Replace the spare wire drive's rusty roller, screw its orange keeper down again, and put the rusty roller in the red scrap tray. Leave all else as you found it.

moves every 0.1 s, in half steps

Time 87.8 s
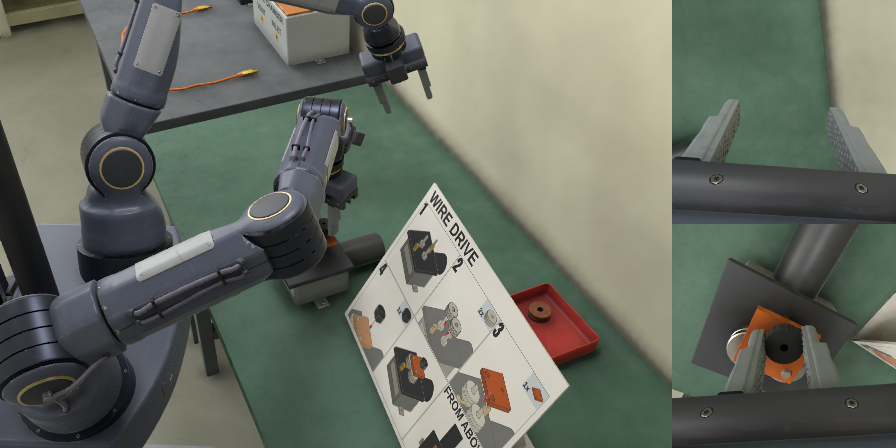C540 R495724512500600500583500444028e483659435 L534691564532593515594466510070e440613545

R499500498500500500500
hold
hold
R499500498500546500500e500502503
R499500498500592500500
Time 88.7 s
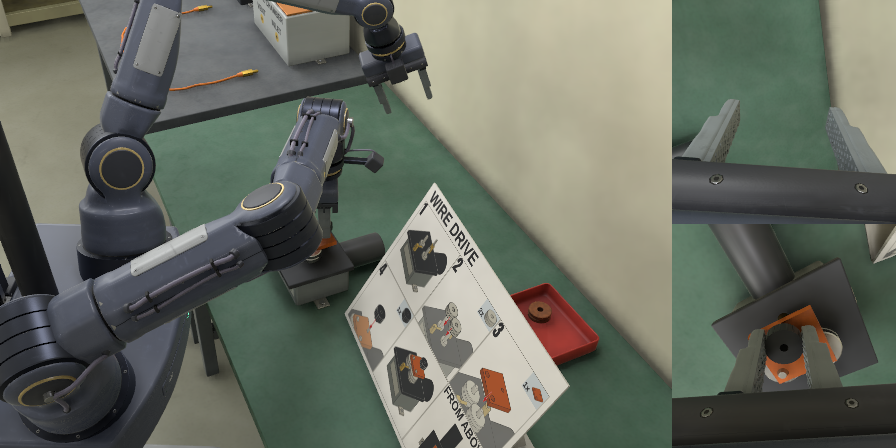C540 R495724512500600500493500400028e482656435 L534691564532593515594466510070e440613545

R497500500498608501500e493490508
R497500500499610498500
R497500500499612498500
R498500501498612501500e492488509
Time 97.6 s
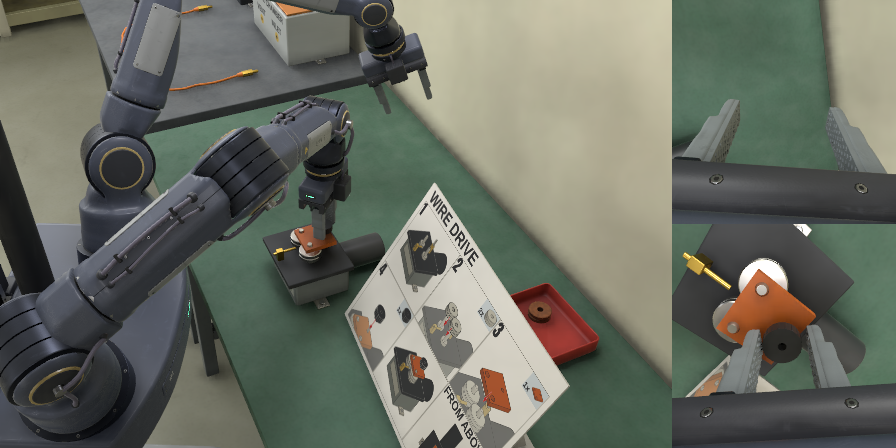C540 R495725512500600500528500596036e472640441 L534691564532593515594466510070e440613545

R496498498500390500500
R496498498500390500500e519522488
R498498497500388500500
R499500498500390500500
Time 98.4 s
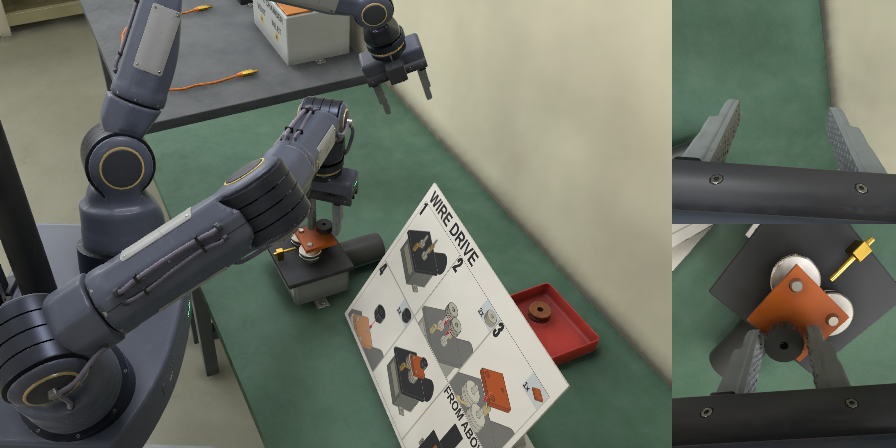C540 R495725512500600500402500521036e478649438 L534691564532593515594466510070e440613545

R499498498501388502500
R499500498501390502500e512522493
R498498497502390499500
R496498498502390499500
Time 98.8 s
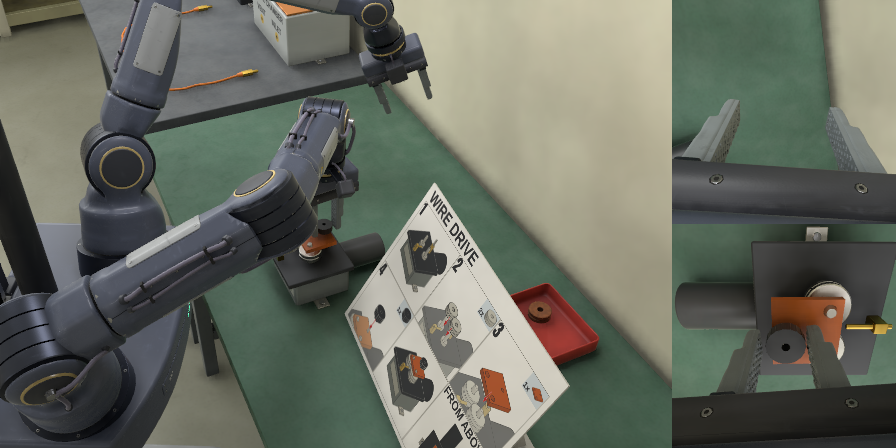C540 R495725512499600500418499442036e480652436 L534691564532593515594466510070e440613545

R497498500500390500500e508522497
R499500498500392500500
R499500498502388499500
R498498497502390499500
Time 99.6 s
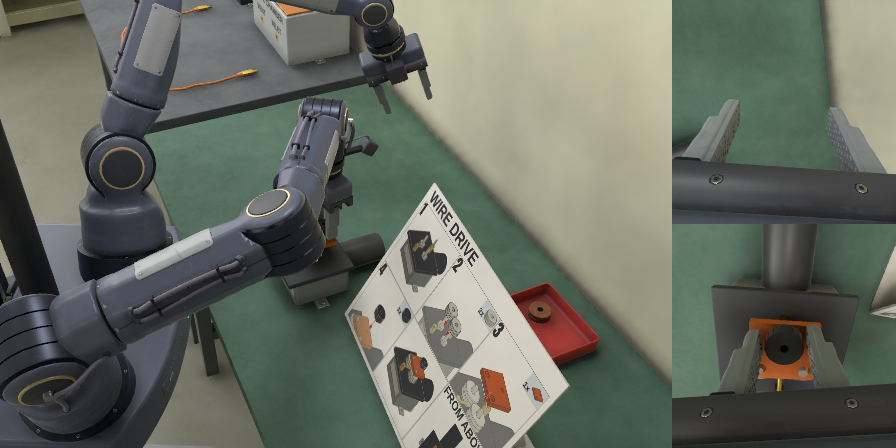C540 R495725512500600500563500422036e483658435 L534691564532593515594466510070e440613545

R496500498500432500500
R499500498
hold
hold
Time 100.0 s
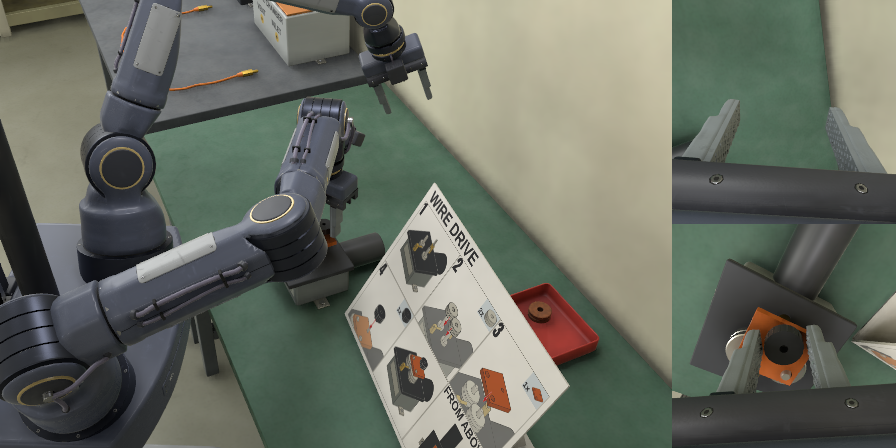C540 R495725512500600499583500444036e484660435 L534691564532593515594466510070e440613545

R498498497501500502464
hold
hold
R497498500
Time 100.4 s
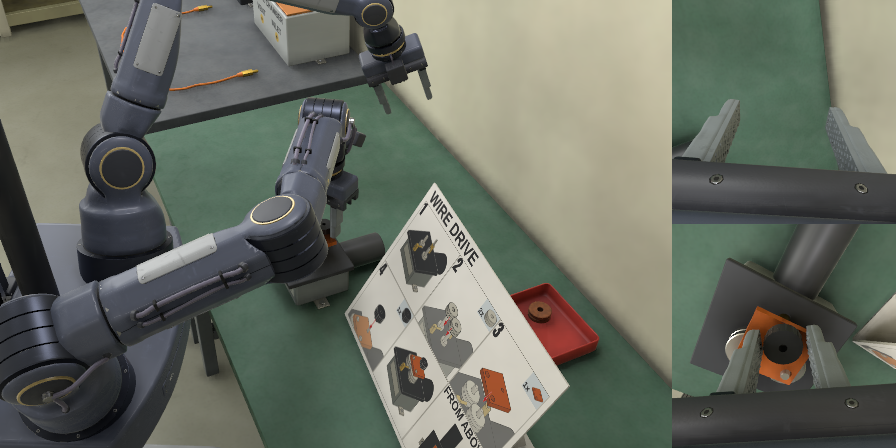C540 R495725512499600500583501444036e484661435 L534691564532593515594466510070e440613545

hold
hold
R499498498500508497500
R499498498499546498500
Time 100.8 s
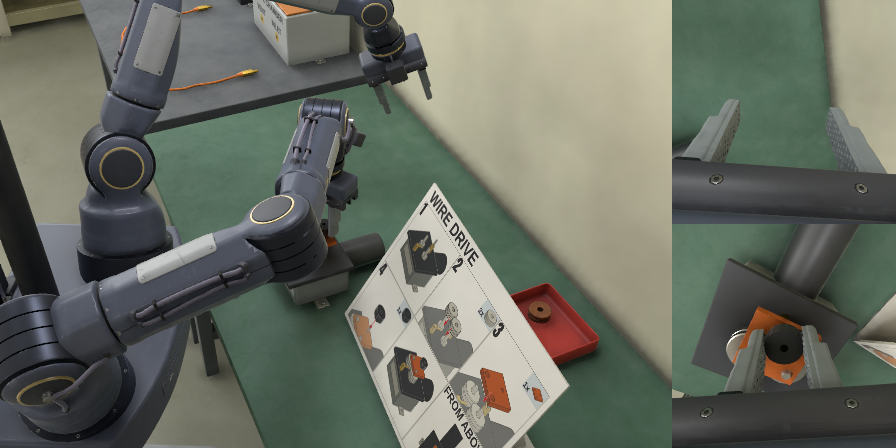C540 R495725512499600500582501443028e484660435 L534691564532593515594466510070e440613545

R499498498499588498500
R499498498499606498500e495490504
R499498498499608498500
R497498500499610498500
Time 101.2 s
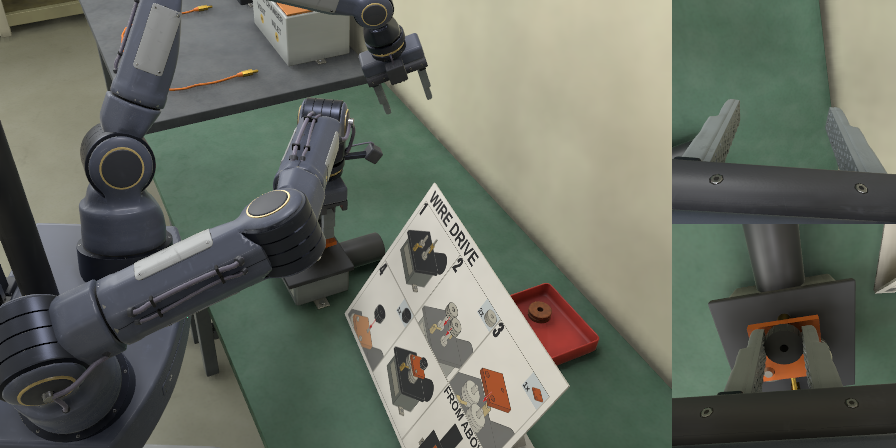C540 R495725512499600500524501403028e483658435 L534691564532593515594466510070e440613545

R497498500499612498500
R497498500497610500500e492488506
R497498500497608500500
R497498500498610501500
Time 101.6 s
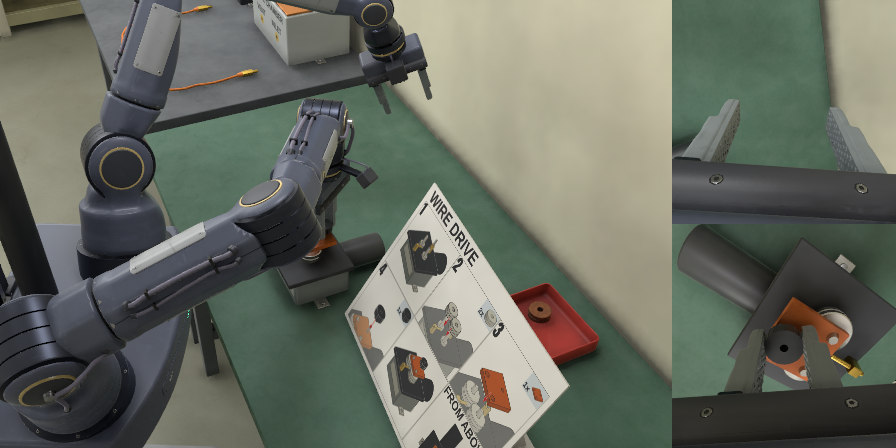C540 R495725512500600500445500416028e481654435 L534691564532593515594466510070e440613545

R498498501498612501500
R498498501498610501500e492490509
R498498501500610500500
R498498501500612500500
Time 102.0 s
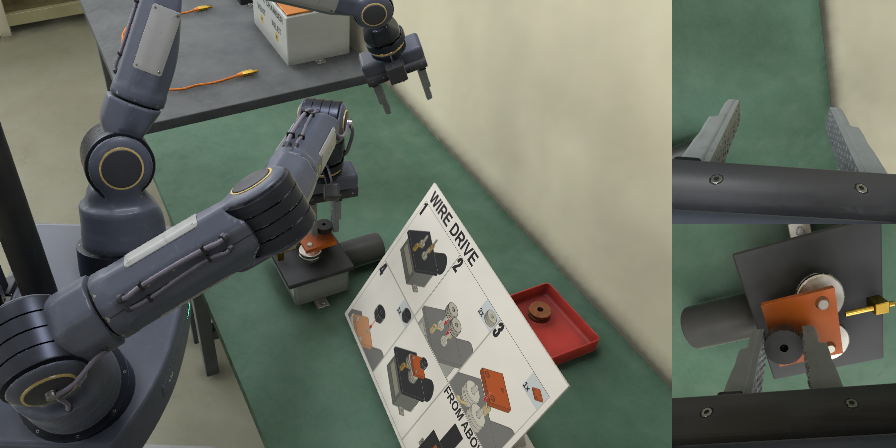C540 R495725512500600500401500484028e479650437 L534691564532593515594466510070e440613545

R498498501500610500500
R498500501500612500500e490488510
R498500501500608500500
R500500500500608500500
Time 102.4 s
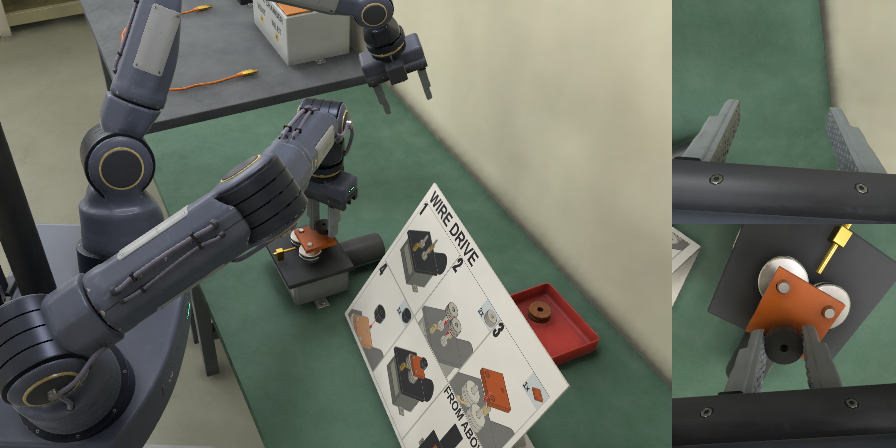C540 R494725512500600500420500560028e477646438 L534691564532593515594466510070e440613545

R500500500500612500500e487486512
R500500500500612500500
R500500500500612500500
R500500500500610500500e487486512
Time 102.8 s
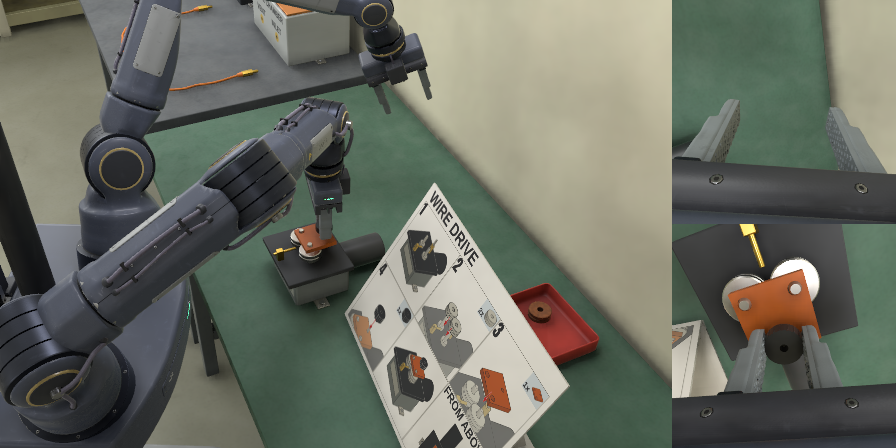C540 R494725512499600500491500600028e473642440 L534691564532593515594466510070e440613545

R500500500499610498500
R500500500497610500500
R502500499498602501510
R502500499500564500508e493496508
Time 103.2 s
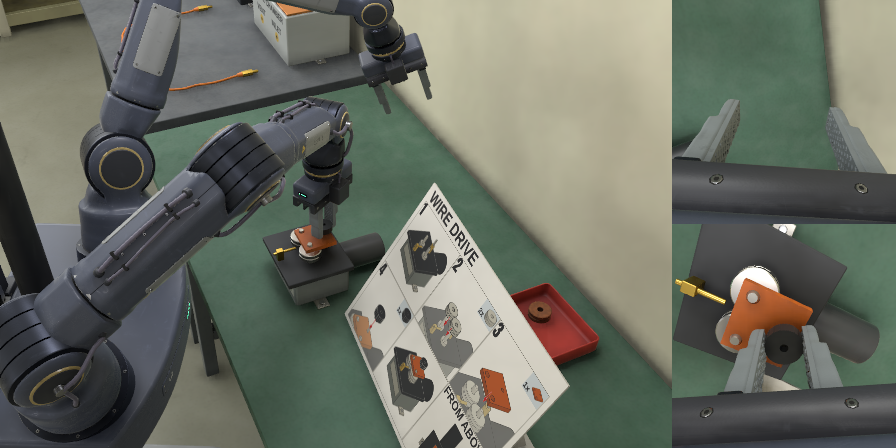C540 R494725512499600500565500576028e470638443 L534691564532593515594466510070e440613545

R502500499499526498500
hold
hold
hold
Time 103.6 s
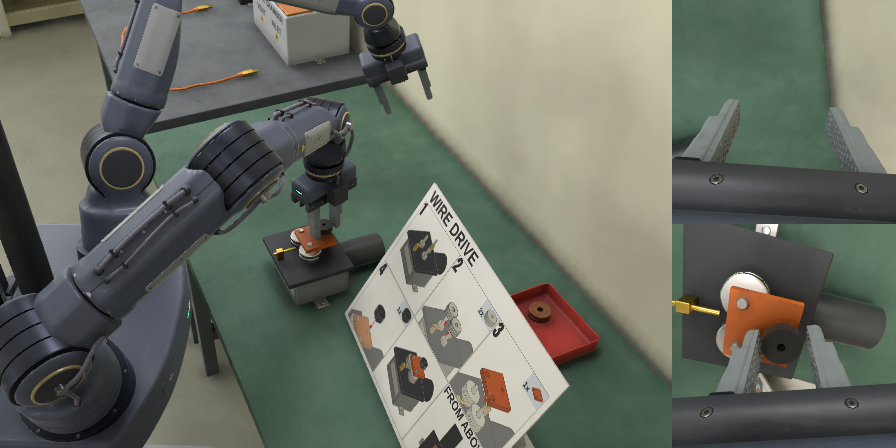C540 R495725512500600500573500568036e469639443 L534691564532593515594466510070e440613545

R496498498500492500500
R496498498500454500500
R498498497500412500500
R498498497500392500500e520522487
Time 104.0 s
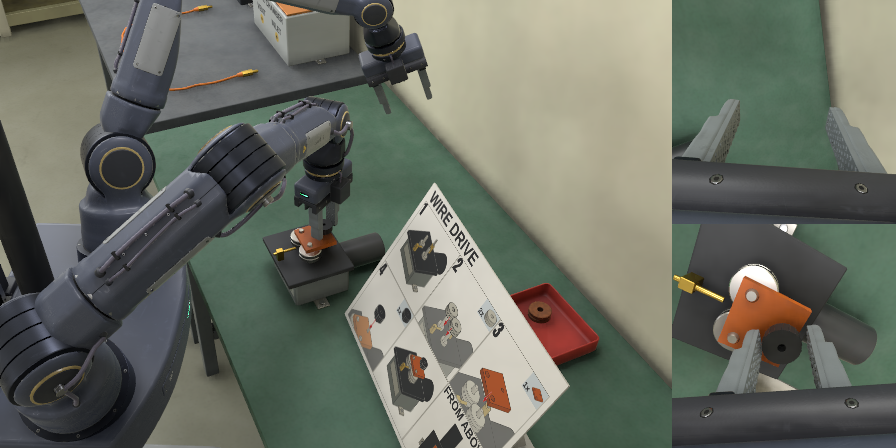C540 R495725512500600500547500588036e471640442 L534691564532593515594466510070e440613545

R498498497500390500500
R499498498501388502500
R497498500500392500500
R497500500500390500500e517522492
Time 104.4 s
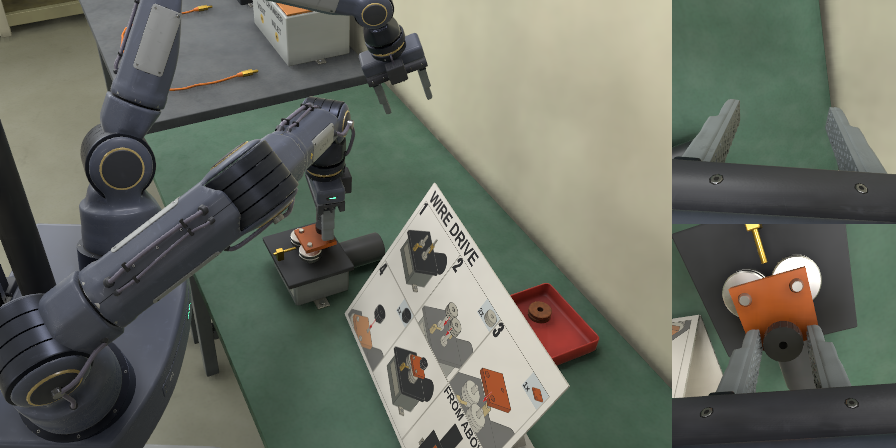C540 R495725512500600500466500594036e474644440 L534691564532593515594466510070e440613545

R496500498500392500500
R499498496501390502500
R498498497500388500500
R499498498502390499500e515524494
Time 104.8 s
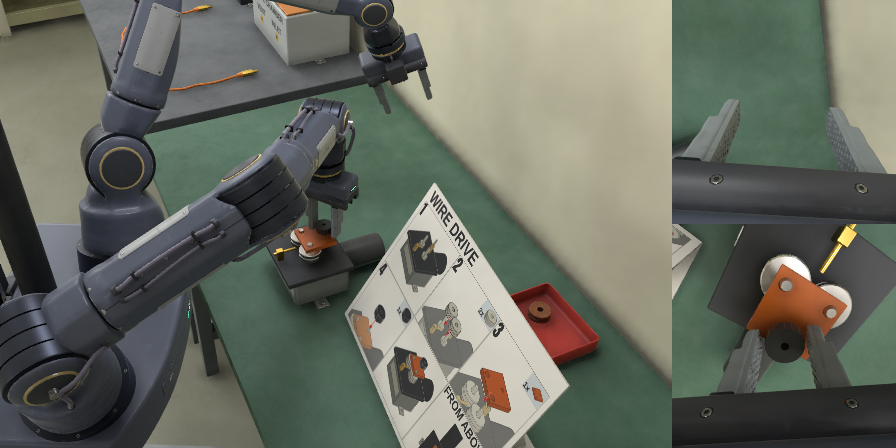C540 R495725512499600500409500540036e477647438 L534691564532593515594466510070e440613545

R497498500502388499500
R498500497500390500500
R496498498500390500500
R499498498500392500500e510522497
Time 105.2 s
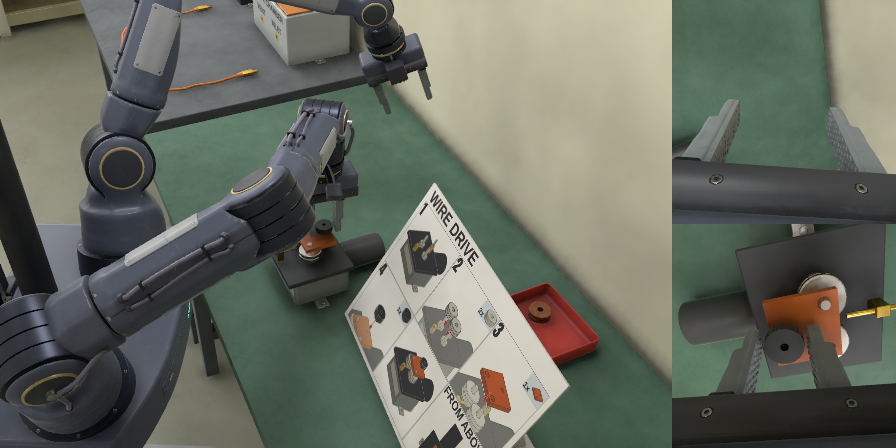C540 R495725512500600500408500460036e480651437 L534691564532593515594466510070e440613545

R499498498500390500500
R499500498500388500500
R499498498502392499500e508518497
R496498498503390500500
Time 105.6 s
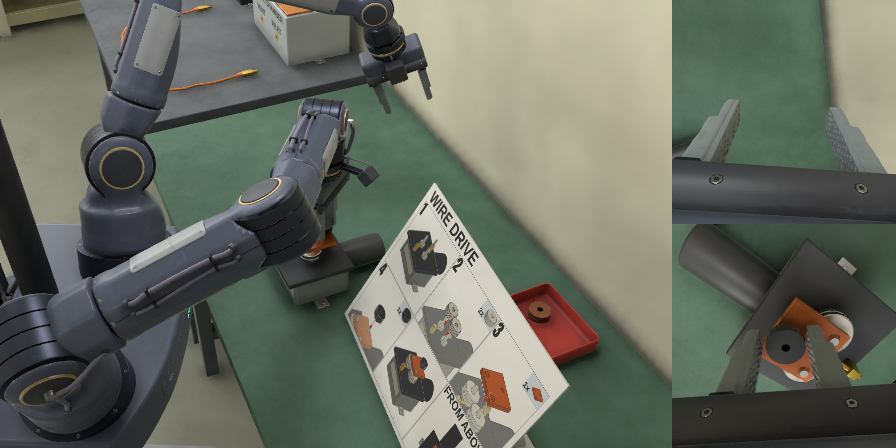C540 R495725512500600500467500405036e482655436 L534691564532593515594466510070e440613545

R498500497500390500500
R499498498500390500500e506518498
R497498500500390500500
R499498498500390500500
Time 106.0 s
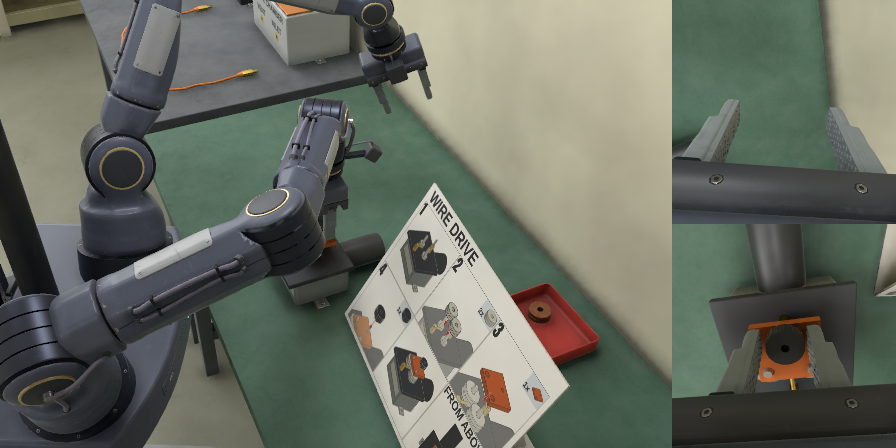C540 R495725512500600500546500411036e483658435 L534691564532593515594466510070e440613545

R496500498500396500500e505516496
R498498497503436500500
hold
R499498498500498500500
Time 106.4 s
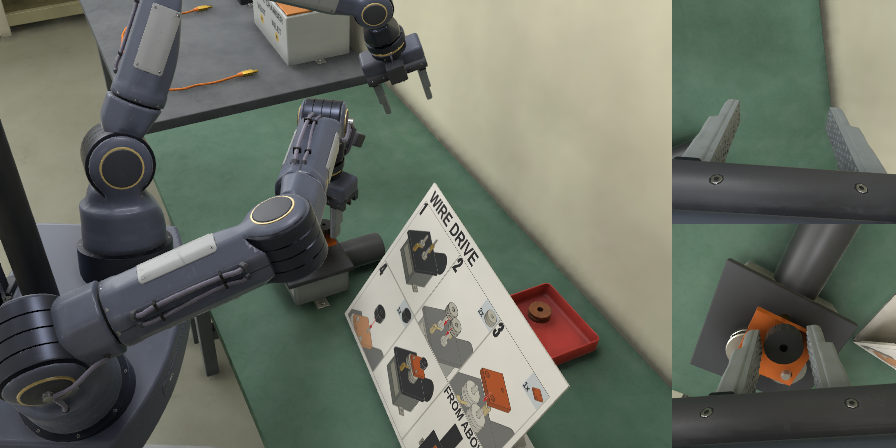C540 R495725512499600500583501444036e484660434 L534691564532593515594466510070e440613545

hold
hold
R498500497500500500464
hold
R499498498
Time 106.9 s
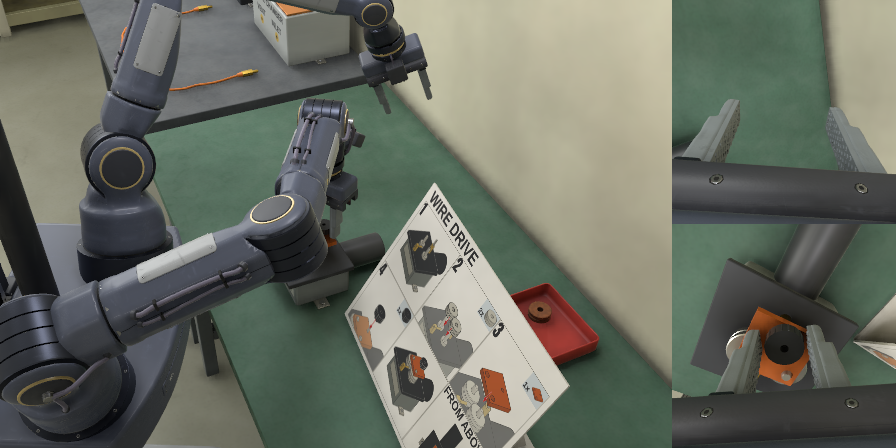C540 R495725512499600500583501444036e484660435 L534691564532593515594466510070e440613545

R499498498
hold
hold
R498498497500508500500
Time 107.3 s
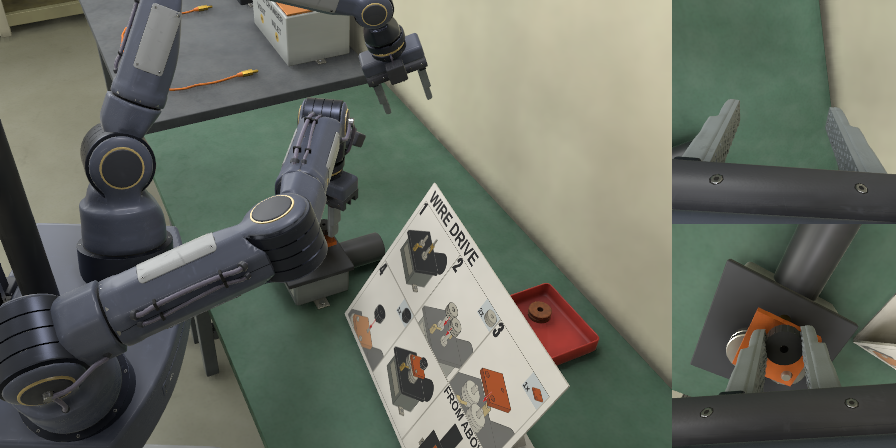C540 R495725512499600500583501444027e484660435 L534691564532593515594466510070e440613545

R498498497500544500500
R498498497499586498500e497492502
R498498497499604498500
R496498498499608498500
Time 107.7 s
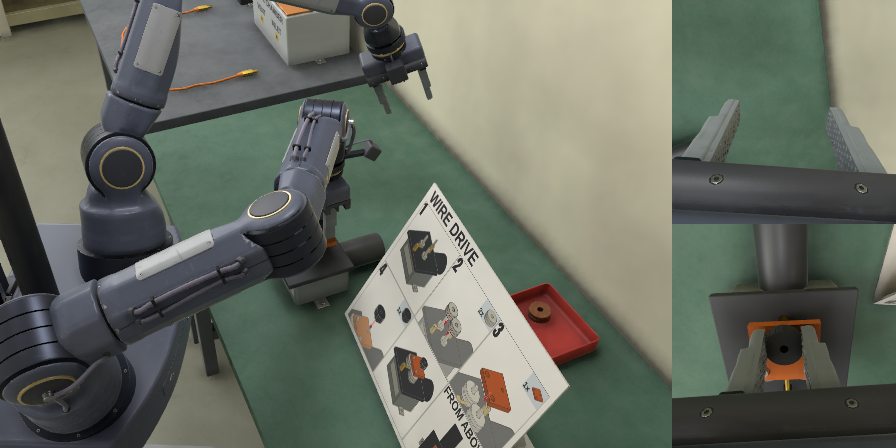C540 R495725512499600500535501406027e483659435 L534691564532593515594466510070e440613545

R496500498499608498500e494488505
R497500500499610498500
R497500500497606500500
R497500500497608500500e492488509
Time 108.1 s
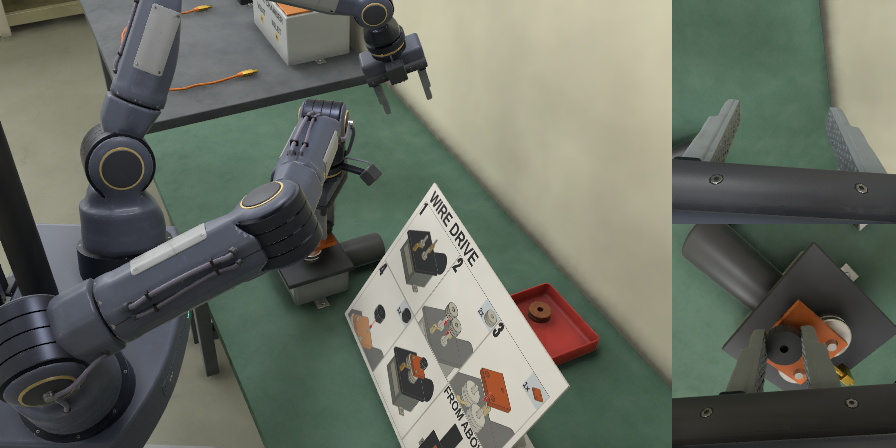C540 R495725512500600501466501406027e482655435 L534691564532593515594466510070e440613545

R497500500497610500500
R497500500498606501500
R497500502498606501500
R497500502498608501500e491490512
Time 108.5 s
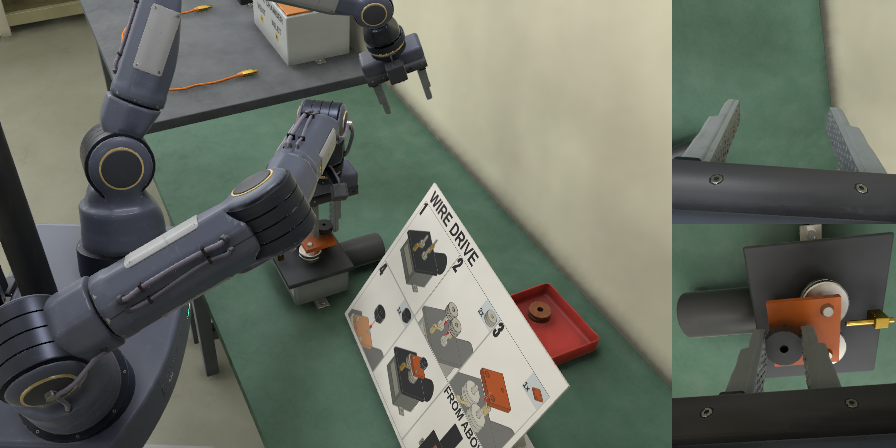C540 R495725512500600500405500469027e480651436 L534691564532593515594466510070e440613545

R498500501498610501500
R498500501498610501500
R500500503498608501500e490490513
R500500503498606501500
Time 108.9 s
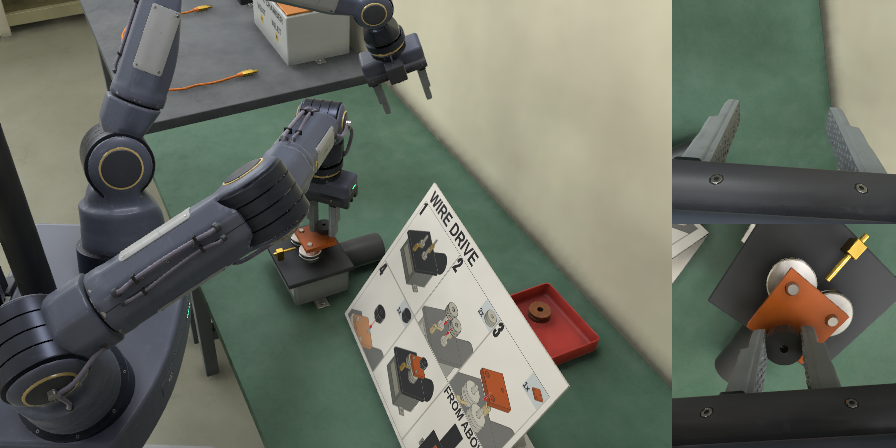C540 R494725512500600500408500538027e478648437 L534691564532593515594466510070e440613545

R500500503500610500500
R501500502500610500500
R501500502500608500500e490490510
R501500502500602500500
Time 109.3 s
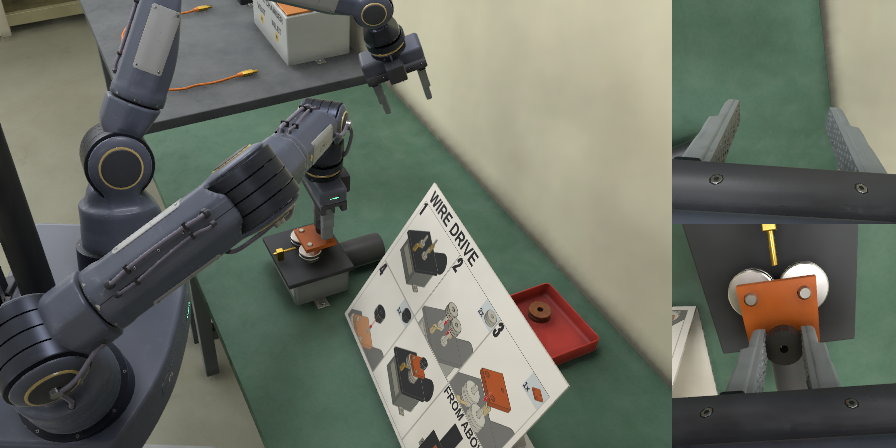C540 R494725512500600500463500593027e475644439 L534691564532593515594466510070e440613545

R501500502500582500500
R503500500500556500500
R503500500500542500500
R503500500500538500500
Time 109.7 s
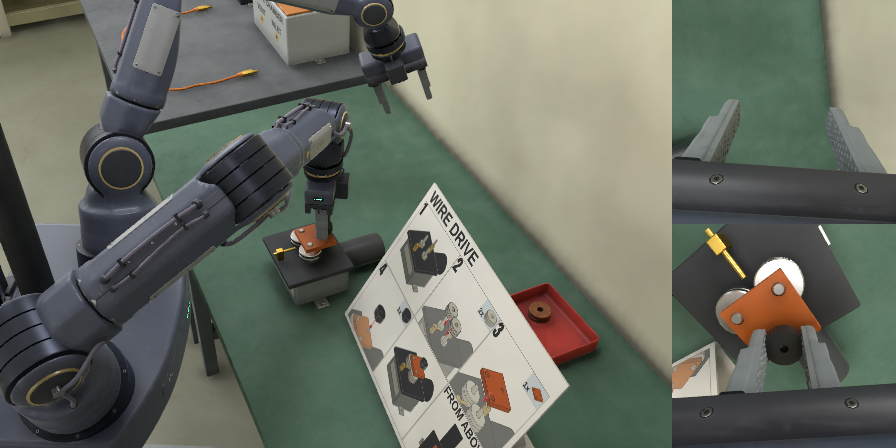C540 R494725512499600500514500599027e473642441 L534691564532593515594466510070e440613545

R502500499500530500500 L499498498
R502500499500520500500
R502500499500514500500
R502500499500514500500
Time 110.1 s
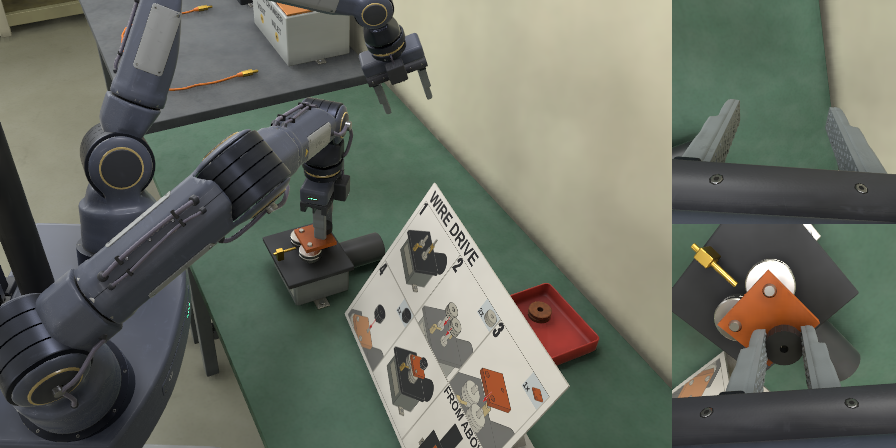C540 R494725512500600500528500596027e472641441 L534691564532593515594466510070e440613545

R502500499500514500500
R502500499500514500500
R502500499500516500500
R502500499500516500500e502506503
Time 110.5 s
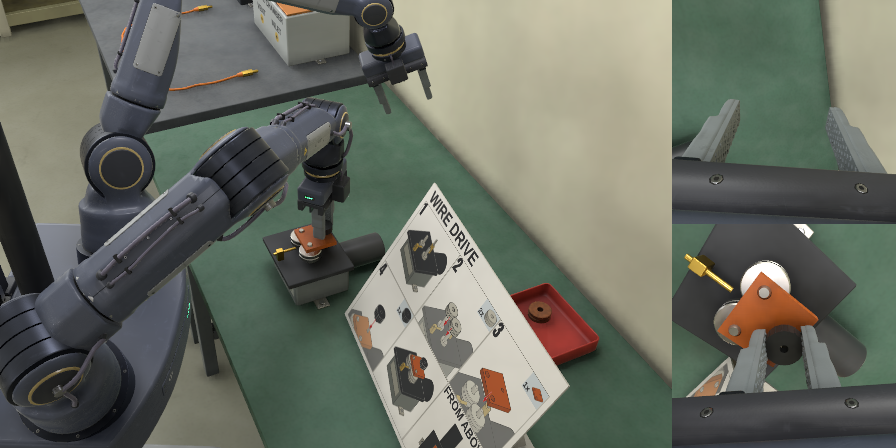C540 R494725512500600500538500592027e471640442 L534691564532593515594466510070e440613545

R502500499500514500500
R499498498500498500500
hold
hold
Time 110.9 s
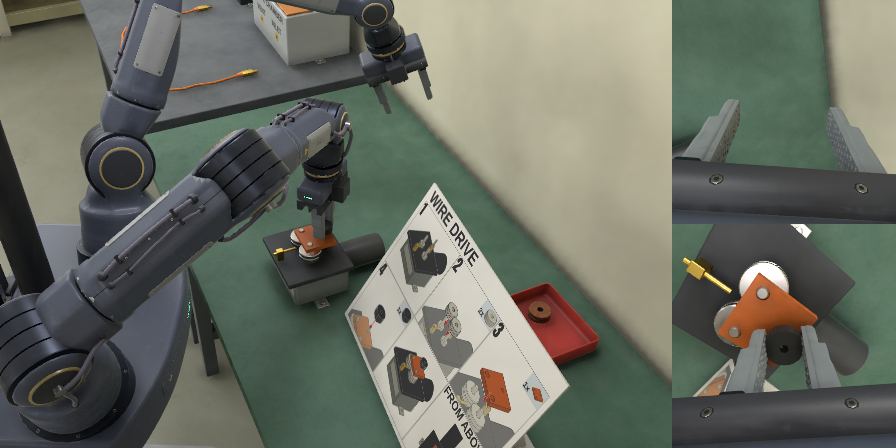C540 R494725512500600500540500592027e471640441 L534691564532593515594466510070e440613545

hold
hold
R499498498500496500519
hold
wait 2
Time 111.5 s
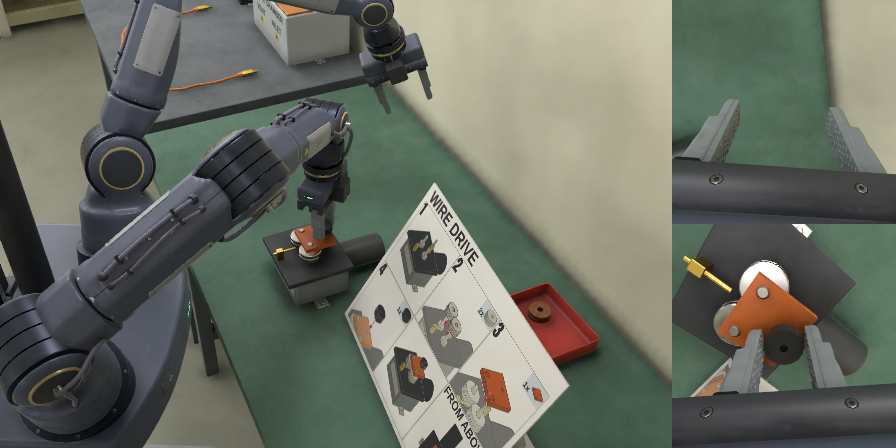C540 R494725512500600500539500592040e472640441 L534691564532593515594466510070e440613545

hold
hold
R496494498
R496478498
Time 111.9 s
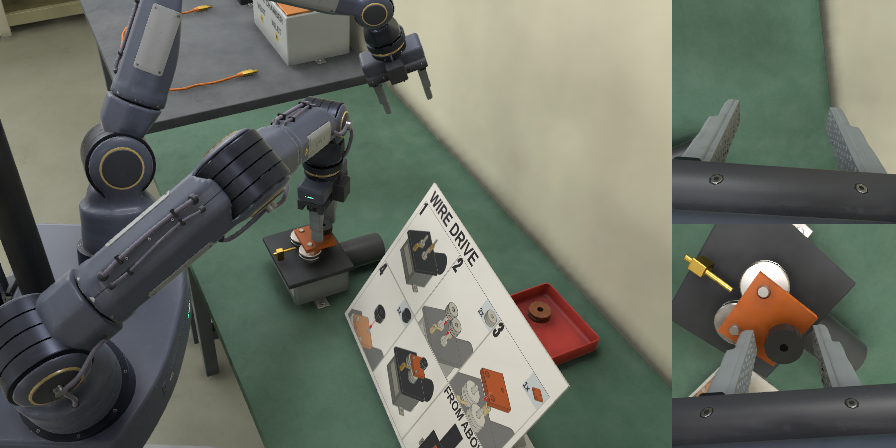C540 R494724512499600500538500592046e472640441 L534691564532593515594466510070e440613545

R498458497502500499500
R500444487504500495500
R501438472508496491524
R498442444517492482500
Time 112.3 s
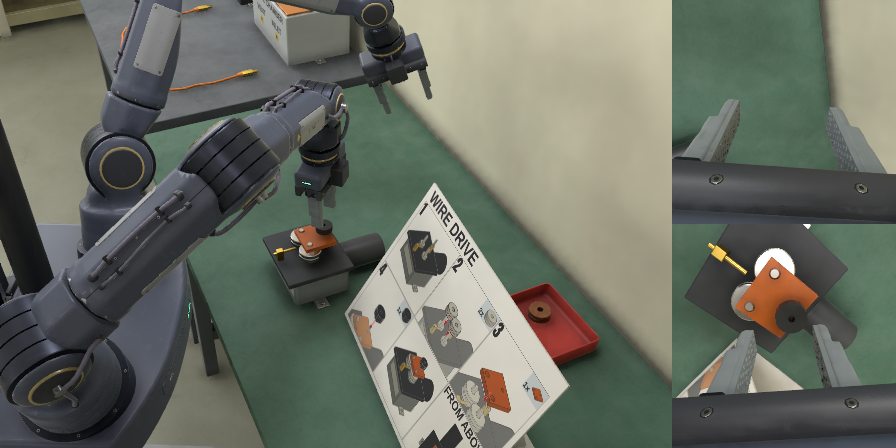C540 R495713508504600505536493593046e469633436 L534691564532593515594466510070e440613545

R492454416522490476500
R481466397520490477500
R472474389514490482500
R468480384508492487500e446450391
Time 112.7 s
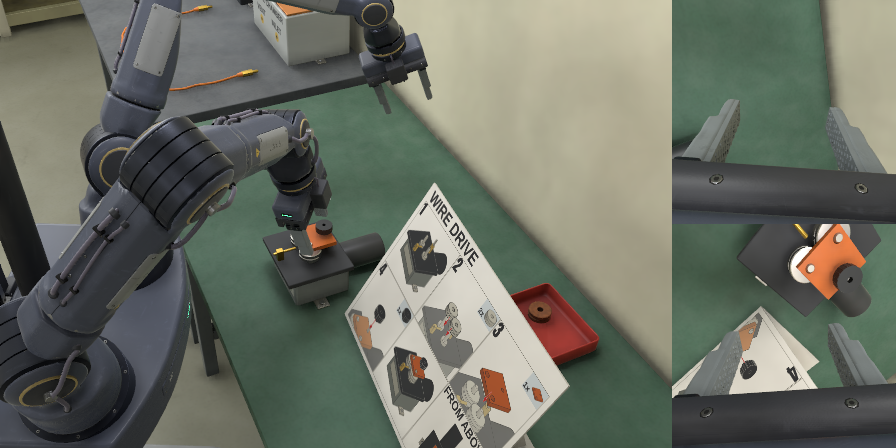C540 R491706486520596520527476593070e460616410 L534691564532593515594466510070e440613545

R468486384503496490500e444462402
R469490388498498494500
R469492398496500495500
R471496422
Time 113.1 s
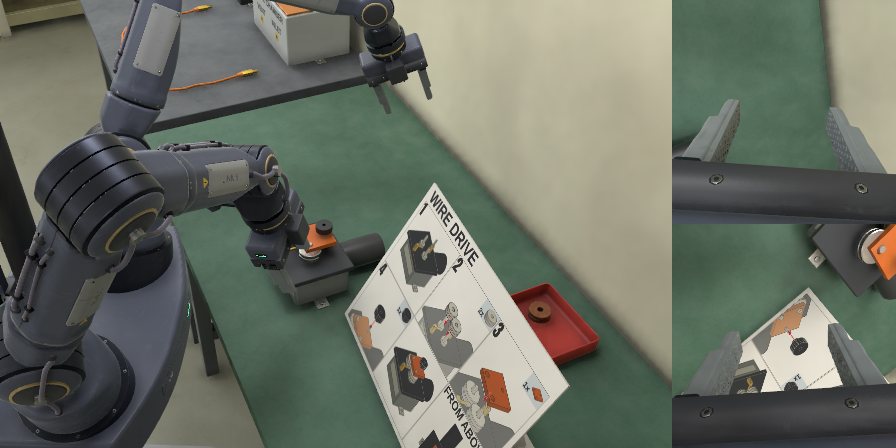C540 R485704466524595520524474594070e446608391 L534691564532593515594466510070e440613545

R476500441496500498500
R484500462
R491500474497500500500
hold
